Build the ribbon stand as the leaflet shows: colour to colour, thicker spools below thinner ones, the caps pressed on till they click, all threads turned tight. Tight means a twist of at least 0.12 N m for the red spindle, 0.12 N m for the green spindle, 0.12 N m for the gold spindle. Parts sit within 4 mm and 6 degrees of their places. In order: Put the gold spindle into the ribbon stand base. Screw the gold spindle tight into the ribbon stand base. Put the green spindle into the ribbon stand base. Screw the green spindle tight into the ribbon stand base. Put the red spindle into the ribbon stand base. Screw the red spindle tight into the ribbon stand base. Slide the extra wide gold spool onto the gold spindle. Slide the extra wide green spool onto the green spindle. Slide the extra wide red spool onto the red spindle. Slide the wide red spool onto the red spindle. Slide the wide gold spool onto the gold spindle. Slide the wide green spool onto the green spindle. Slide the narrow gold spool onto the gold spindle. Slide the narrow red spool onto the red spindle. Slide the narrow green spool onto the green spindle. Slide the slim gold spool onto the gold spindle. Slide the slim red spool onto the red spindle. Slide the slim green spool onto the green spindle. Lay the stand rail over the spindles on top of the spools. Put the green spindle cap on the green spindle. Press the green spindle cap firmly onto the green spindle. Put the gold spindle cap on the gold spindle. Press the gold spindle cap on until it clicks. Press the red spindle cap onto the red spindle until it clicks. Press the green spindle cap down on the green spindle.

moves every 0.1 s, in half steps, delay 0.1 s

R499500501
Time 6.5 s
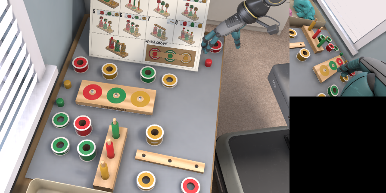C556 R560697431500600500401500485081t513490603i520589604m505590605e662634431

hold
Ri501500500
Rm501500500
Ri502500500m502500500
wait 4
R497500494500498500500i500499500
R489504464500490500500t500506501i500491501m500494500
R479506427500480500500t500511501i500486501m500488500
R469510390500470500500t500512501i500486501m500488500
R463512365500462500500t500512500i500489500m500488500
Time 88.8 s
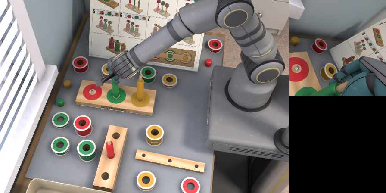C556 R480736430499600500490500600015t511524604i520551606m506552605e548646413

R500500500500644500500t505514496
R500498500500642500500m500495498
R500498500500630500500
R499498501499612499500
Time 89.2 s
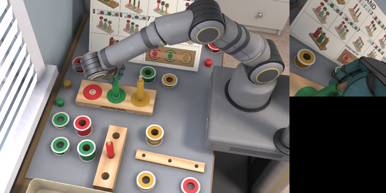C556 R480736430499600500566500575015t511525604i521551605m505552605e536659413

R499498501499574499500
R500498503499540499500
hold
R500498503i497491497
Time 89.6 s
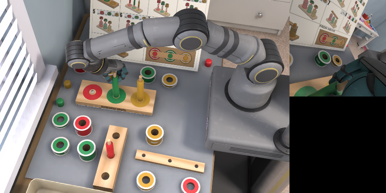C556 R480736430500600500590500543015t512525604i521552606m505552605e532665415

hold
hold
R500500503499500501500t502507499i500495499m500497499
Rt500501500i501500500m500499500
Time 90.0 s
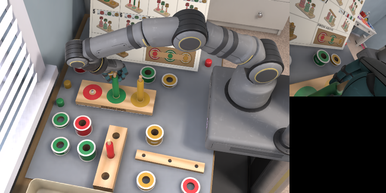C556 R480736430500600500591500541015t512525604i520552606m505552605e532665416

Rt500499500i501501500m500501500
R499498501499494501500t500499500i500502500m500502500
R499498501499466501500t500498500i500502500m500503500
R500498503501434501500t500497500i500503500m500503500
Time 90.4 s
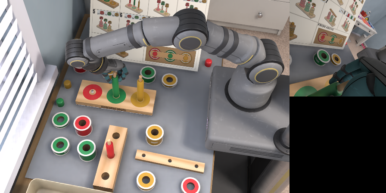C556 R480736430500600500590501543019t511523604i521554606m505554605e532664415

R501498501501398501500t501494500i500507500m500507500e543440482
R500498500501376501500t501496500
R500498500500362500500i499504500m500504500
R500498500500356500500
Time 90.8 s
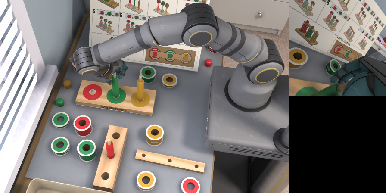C556 R480736430499600499554501584030t512518604i521560606m505560605e541653413

R500498500501356501500
R501498499501356501500
R501500499501356501500
R503500500501358501500
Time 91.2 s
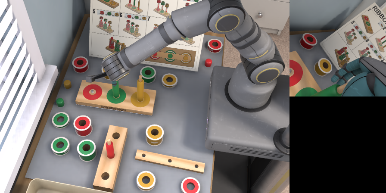C556 R480736430499600499474500597030t512518604i520561606m505561605e554642415

R503500500500370500500
R503498500500388500500
R500498500500426500500
R499498501500462503500
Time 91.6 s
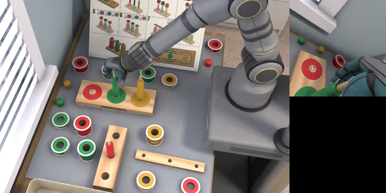C556 R480736430500600500420500560030t512518604i520561606m505561605e562638418

R499500501499486501500
hold
hold
hold
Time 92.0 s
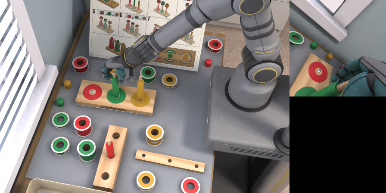C556 R480736430499600500411500545030t512518604i520561606m505561605e564637419

hold
Rt500505500i500493499m500494500
R501502501501502499500m500490500
Rt500505500i500493500m500495500
Rt500504500i500495500m500495500
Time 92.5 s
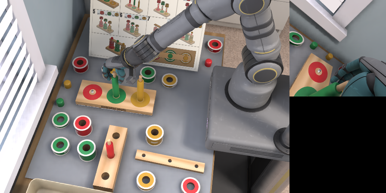C556 R480736430500600500411500546021t512522604i520555605m505554605e563637419

Rt500504500
Rt501502499i500498499m500498499
Rt501507498i499496498m500497498
R500500500500506500500t501512496i499494497m500495497
R500498500500532500500t501513496
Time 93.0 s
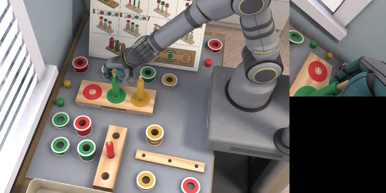C556 R480737430500600500411500546017t513524604i520553605m505552605e563637419

R499498501500564500500i499493498m500494498
R499498501500600500500t502510498i499494499m500495499
R499498501500624500500
R499498501500638500500t503512496i499494498m500495498e427542477
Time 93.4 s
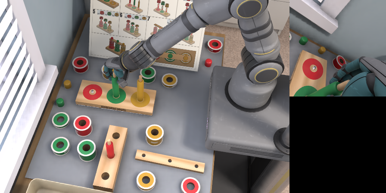C556 R480737430500600500435500576015t511524604i520552605m505551605e558640416

R500498500500644500500t503513496
R500498500500646500500t504515496i499494499m500494498
R500498500501646499500i499494499
R500498500501646499500
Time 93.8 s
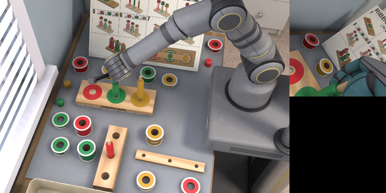C556 R480737430499600500511501599015t511524604i520551605m506552605e545649412

R500500500500642500500
R499500501500632500500
R499500501499612499500
R500498503499576499500
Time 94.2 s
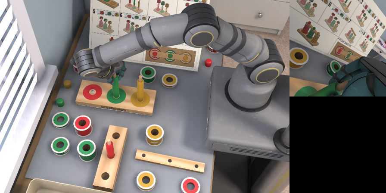C556 R480737430499600501578500562015t511524604i521551606m506552605e534662414

hold
R500498503
Rt505513496m499493497
hold
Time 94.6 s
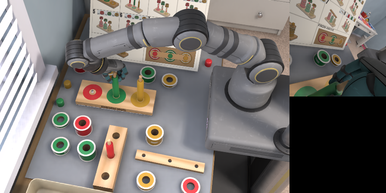C556 R480737430500600500591500542015t511525604i521552606m506552606e532665415

hold
R500500503t502507499i499496499m500497499
Rt499500500i500499500m501500500
Rt499499500i500501500m501501500
R497500503500496500500t500499500i500502500m500502500
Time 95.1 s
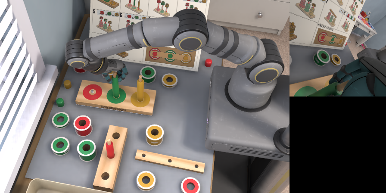C556 R480737430500600500591500541017t511523605i521552606m506553606e532665415

R497500503500468500500t500498500i500503500m500503500
R499500501500434500500t500498500i500503500m500503500e525464488
R500498500499398501500t501494500i500508500m500508500
R501498501499376501500t501496500
